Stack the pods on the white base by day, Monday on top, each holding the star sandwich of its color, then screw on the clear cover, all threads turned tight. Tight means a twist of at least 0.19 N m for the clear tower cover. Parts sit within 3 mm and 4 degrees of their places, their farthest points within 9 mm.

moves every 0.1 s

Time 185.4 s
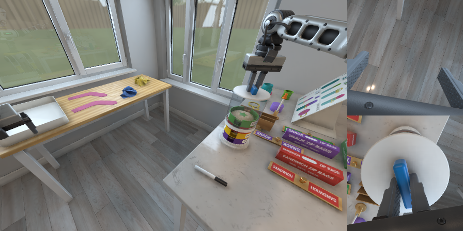C535 R576556369500600500402500518016e598512301 L374573318461588528557500582106e374526234 E483536

R500539500
R500538500
R500535500
R500529500
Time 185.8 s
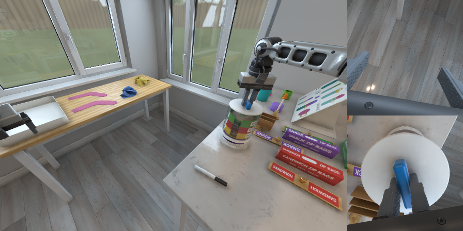C535 R576572369500600500402500518016e601518301 L374573318461588528557500582106e374526234 E483536

R500521500
R500514500
R499507499
R500504500
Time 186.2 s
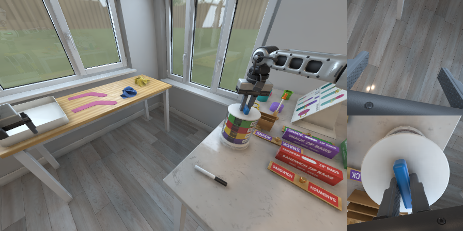C535 R576576369500600501402500518016e602521301 L374573318461588528557500582106e374526235 E483536

hold
hold
R500504500499508500500
R500505500499518500500
R500505500499532500500e499497500
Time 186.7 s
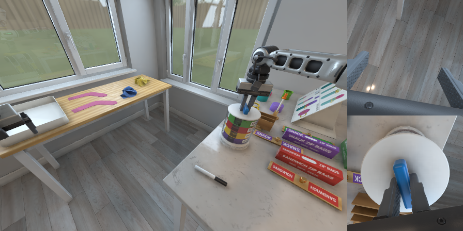C535 R576576369500600501405500530016e602521301 L374573318461588528557500582106e374526235 E483536

R500505500499545500500e499496499
R500505500499551500500e499498500
R500505500499552501500e499500501
R500505500499553501500e499499501
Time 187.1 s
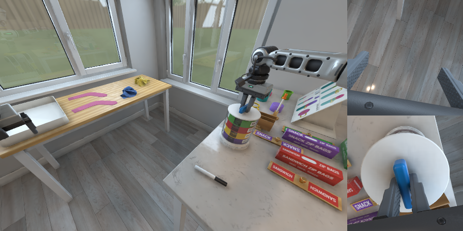C535 R576576369501600501446500584016e601519301 L374573318461588528557500582106e374526235 E483536

R500505500499553501500
R499505500499553501500
R499505500500553501500
R499505500500553500500
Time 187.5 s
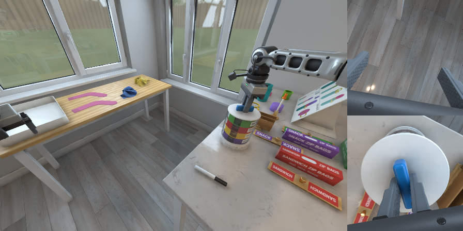C535 R576576369501600500520500598016e601519302 L374573318461588528557500582106e374526235 E483536

R500505500500553501500
R500505500500553501500e499497501
R500505500500552500500
R499505500500552500500
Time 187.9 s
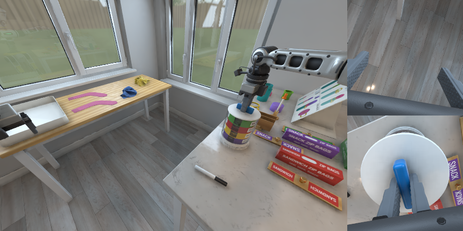C535 R576576369500600500583500556016e601518301 L374573318461588528557500582106e374526235 E483536

R499505500500553500500
R499505500500553500500
R500505500500553500500
R500505500500553500500
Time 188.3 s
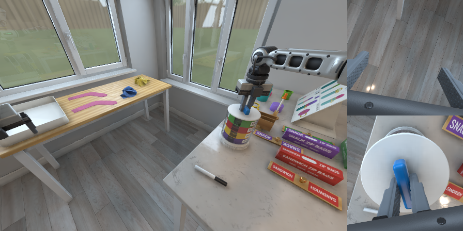C535 R576576369500600500598500482016e601517301 L374572318461588528557500582106e374526235 E483536

R500505500500553500500
R500505500500552500500
R500505500500552500500
R500505500500553500500
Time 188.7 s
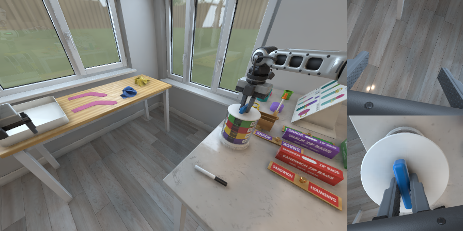C535 R576576369500600500558500419016e601517301 L374572318461588528557500582106e374526235 E483536

R500505500500553500500
R500505500500553500500
R500505500500553500500
R500505500500553500500
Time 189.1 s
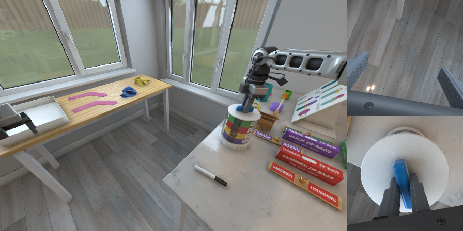C535 R576577369500600500485500401016e601517301 L374572318461588528557500582106e374526235 E483536

R500504500500549500500
R500502500500531500500
R500500500500512500540
R500500500500502500540
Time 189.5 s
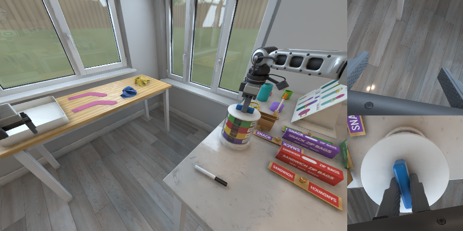C535 R576577369500600500442500419027e601517301 L374572318461588528557500582106e374526234 E483536

R500499500500500500540
R500499500500500500535
hold
hold
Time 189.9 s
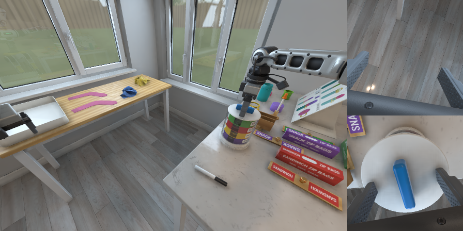C535 R576576369500600500442500419090e601517301 L374572318461588528557500582106e374526234 E483536

R499500500500497500500
R499500500500478500500
R500500500500458500500
R501501500500449500500
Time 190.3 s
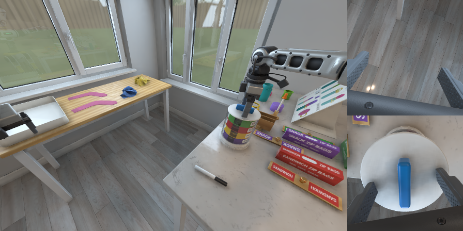C535 R576576369500600500469500405090e601518301 L374572318461588528557500582106e374526234 E483536

R501501500500447500500
R500500500500447500500
R500500500500447500500
R500500500500447500500
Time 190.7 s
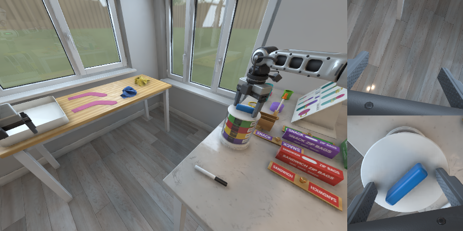C535 R576577369500600500536500407090e601519301 L374572318461588528557500582106e374526234 E483536

R500500500500447500500
R500500500500447500500e499498501
R500500500500447500500
R500499500500447500500
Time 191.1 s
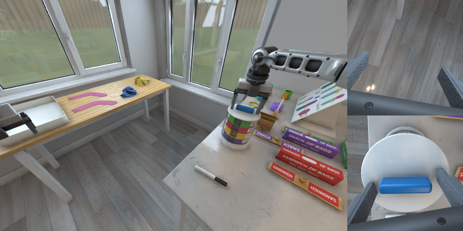C535 R576576369500600500595500469090e601520301 L374573318461588528557500582106e374526234 E483536

R500501499500447500500
R500500500500447500500
R500500500500447500500
R500500500500447500500
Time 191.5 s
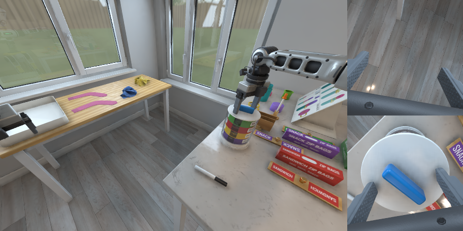C535 R576577369500600500593500536090e601521301 L374573318461588528557500582106e374526234 E483536

R500500500500450500500e500500500
R500500500500468500500
hold
hold
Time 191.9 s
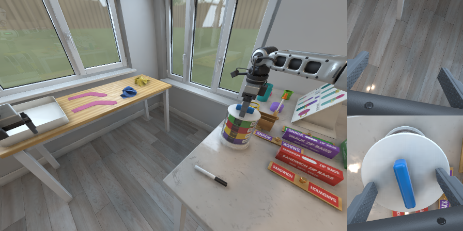C535 R576577369500600500558500581090e601521301 L374573318461588528557500582106e374526234 E483536

hold
R500500500500500500460
R500500500500500500460
R500500500500500500460
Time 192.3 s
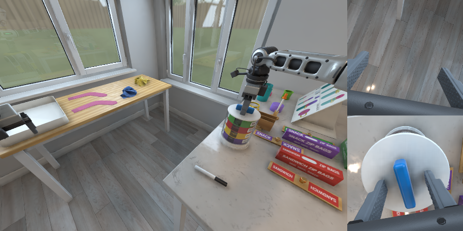C535 R576577369500600500558500581049e601521301 L374573318461588528557500582106e374526234 E483536

R500500500500500500460
R500500500500500500460
R500500500500500500480
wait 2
R500502500
R500505500
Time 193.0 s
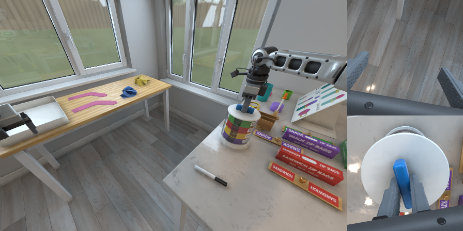C535 R576577369500600500558500581016e601521301 L374573318461588528557500582106e374526234 E483536

R500507500500504500500
R500507500500512500500
R500508500500525500500
R500508500500542500500
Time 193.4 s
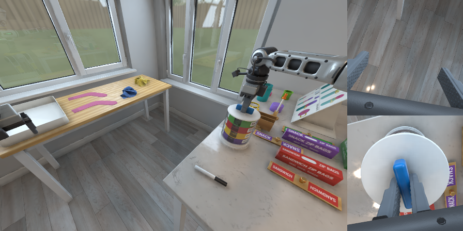C535 R576577369500600500572500569016e601521302 L374573318461588528557500582106e374526235 E483536

R500508500500553500500e500497499
R500508500500556500500
R500508500500556500500
R500508500500556500500
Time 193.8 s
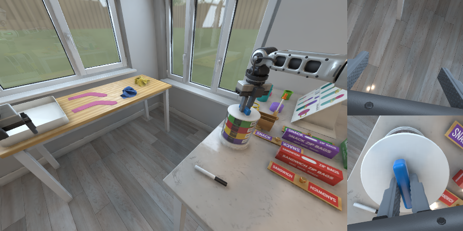C535 R576577369500600500600500497016e601520302 L374573318461588528557500582106e374526235 E483536

R500508500500557500500
R500508500500557500500
R500508500500556500500
R500508500500556500500e500498500
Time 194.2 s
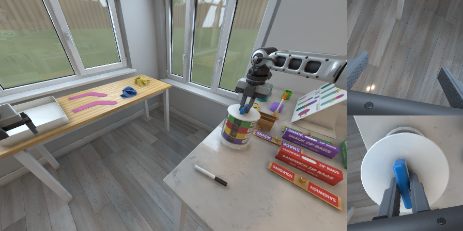C535 R576577369500600500565500424016e601520302 L374573318461588528557500582106e374526235 E483536

R500508500500549500500e500497499
R500507500500535500500
R500507500499525500500
R500507500499522500500
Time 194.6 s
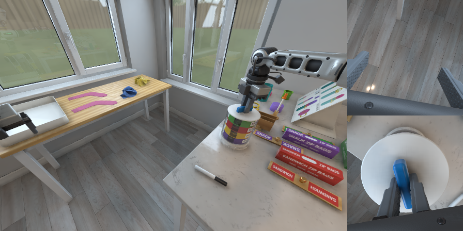C535 R576577369500600501519501402016e601519302 L374572318461588528557500582106e374526235 E483536

R500507500500522500500
R500507500500523500500
R500507500499523500500
R500507500499523500500
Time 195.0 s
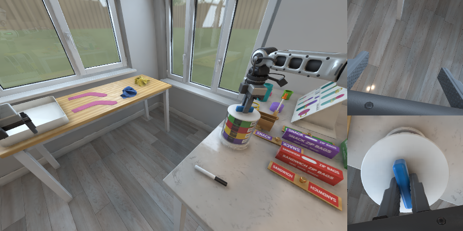C535 R576577369500600500484500401016e601519302 L374572318461588528557500582106e374526235 E483536

R500507500500518500500
R500507500500510500500
hold
hold
R501503500
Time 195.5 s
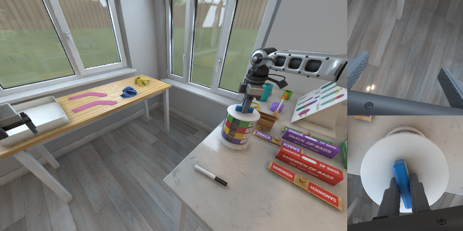C535 R575577369500600501470501405016e601519302 L374572318461588528557500582106e374526235 E483536

R500500500499502500540
R500500500499502500540
R499499500500501500524
hold
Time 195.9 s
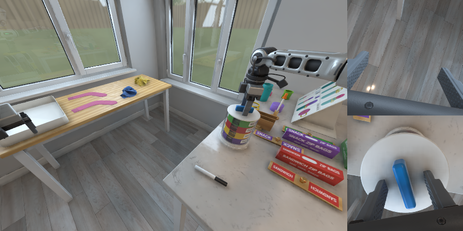C535 R575577368500600500469500405056e601519301 L374572318461588528557500582106e374526234 E483536

hold
hold
hold
hold
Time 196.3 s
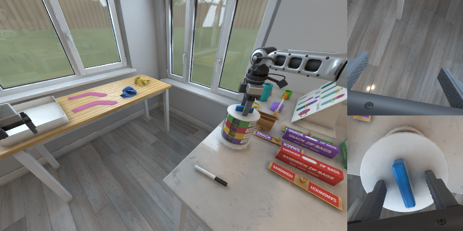C535 R575577369500600500469500405060e601519301 L374572318461588528557500582106e374526234 E483536

R500498500
R500487500
R500474499
R498463492
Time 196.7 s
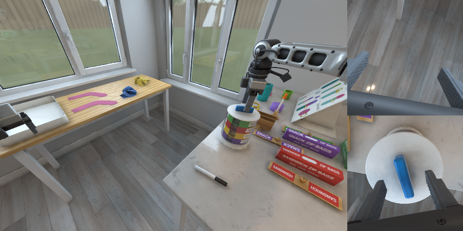C535 R575569368500600500469500405060e601517301 L374572318461588528557500582106e374526234 E483536

R496460482e507486488
R494466469
R492474459
R491479455
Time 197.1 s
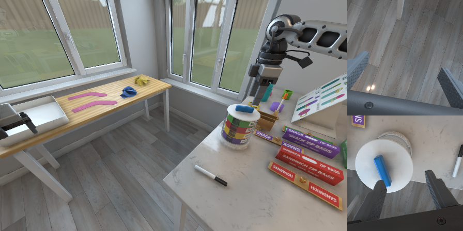C535 R573557356500600500469500405060e607514294 L374572318461588528557500582106e374526234 E483536

R492481455
R493485462
R494489472
R496494485
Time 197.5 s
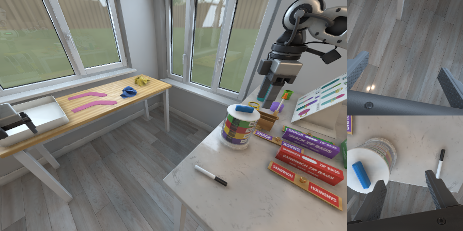C535 R570550340500600501469501405060e613517287 L374572318461588528557500582106e374526234 E483536

R499498495
hold
hold
hold
